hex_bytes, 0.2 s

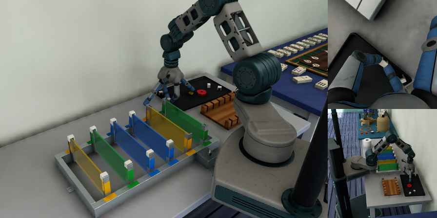R 42 669 1138, 0 100 0, -53 0 85, 12, tips 0 -15 156, 122 0 140, 0 16 157, -122 0 140. Base. Camera 692, 1 54 84, 100 -2 0

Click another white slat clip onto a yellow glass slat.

8078007A3800800800FFF8008237E97D680081C8007CE7D282980081D800800800
